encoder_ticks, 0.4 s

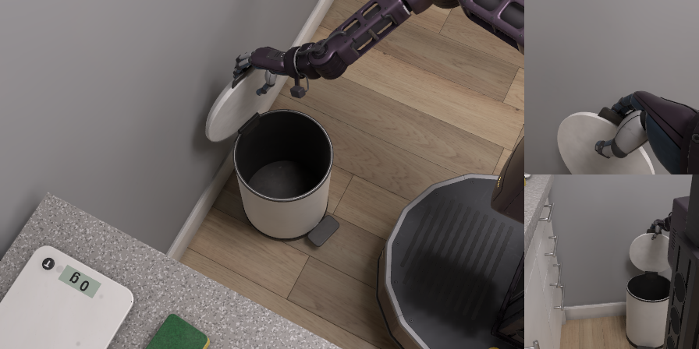R joints 85 25 -113 83 16 -40 119, 656 -25 601, 34 34 -88, 94 -12 32, 45, tips 13 13 105, 18 71 105, 3 69 105, -10 67 102, -23 69 92. Torso joints 364. Camera 238 568 1868, 22 -31 -93, -88 -47 -5
3012,2336,763,2990,2233,1589,3399,45,13,13,105,18,71,105,3,69,105,-10,67,102,-23,69,92,364

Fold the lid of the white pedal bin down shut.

2918,2366,766,3169,1974,1407,3466,44,13,11,104,18,68,105,3,67,104,-10,68,102,-23,70,92,364
